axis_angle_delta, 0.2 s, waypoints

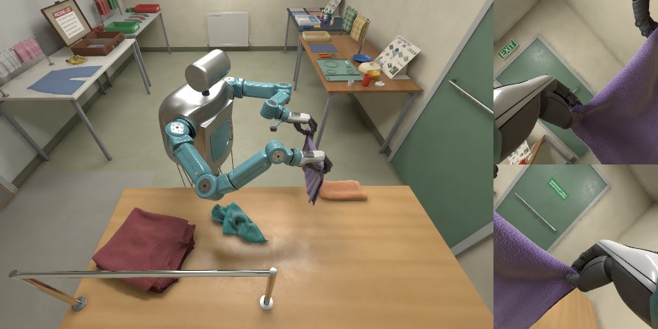R 689 -144 1145, 47 23 -86, 77 38 52, 2, tips 19 40 123, 21 59 126, 4 56 124. L 589 62 1144, 53 16 -83, -80 -24 -56, 2, tips 13 -40 123, 21 -56 125, 4 -59 125. Base. Camera 686 -804 1793, -30 62 -72, 90 43 -1

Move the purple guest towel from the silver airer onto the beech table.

right position: 1.6 -0.2 -1.5; rotation: 0.20 -0.98 0.02 0.1; gripper: 0.0; thumb: -0.1 1.5 -0.6; index: -0.1 -1.4 -0.5; middle: 0.0 -0.5 -0.2
left position: 1.6 -0.1 -1.4; rotation: -0.24 -0.90 -0.36 0.2; gripper: 0.0; thumb: 0.4 -1.5 -0.6; index: -0.1 1.1 -0.4; middle: 0.0 0.5 -0.2
base: 0.0 0.0 0.0
